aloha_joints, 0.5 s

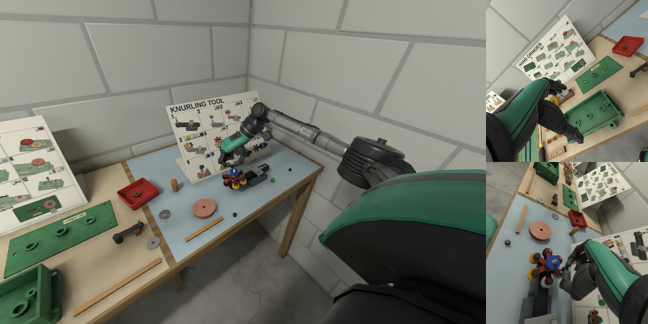R joints 59 60 -52 70 106 -74 -67, 535 -358 940, 0 1 -100, 39 92 1, 2, tips 18 34 106, 19 57 108, 7 45 64, -10 42 57, -22 41 52. L joints 39 61 -14 130 58 -98 41, 439 264 1102, 0 0 -100, -100 0 0, 96, tips 15 12 123, 21 -106 124, 4 -106 125, -13 -107 122, -28 -104 102. Torso joints 299. Base. Head -38 34. Camera 101 -54 1368, 61 -51 -61, -61 -79 4
[0.688, 1.062, -0.237, 2.263, 1.015, -1.703, 0.710, 1.00, 0.015, 0.012, 0.123, 0.021, -0.106, 0.124, 0.004, -0.106, 0.125, -0.013, -0.107, 0.122, -0.028, -0.104, 0.102, 1.037, 1.043, -0.914, 1.230, 1.849, -1.293, -1.166, 0.02, 0.018, 0.034, 0.106, 0.019, 0.057, 0.108, 0.007, 0.045, 0.064, -0.010, 0.042, 0.057, -0.022, 0.041, 0.052, 0.299, 0.000, 0.000, 0.000, -0.657, 0.598]

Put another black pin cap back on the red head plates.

[0.689, 1.061, -0.239, 2.262, 1.014, -1.703, 0.709, 1.00, 0.015, 0.012, 0.123, 0.021, -0.106, 0.124, 0.004, -0.106, 0.125, -0.013, -0.107, 0.122, -0.028, -0.104, 0.102, 1.029, 1.023, -0.918, 1.194, 1.841, -1.290, -1.190, 0.00, 0.018, 0.036, 0.104, 0.019, 0.053, 0.106, 0.007, 0.045, 0.064, -0.010, 0.043, 0.057, -0.021, 0.041, 0.052, 0.299, 0.000, 0.000, 0.000, -0.654, 0.597]
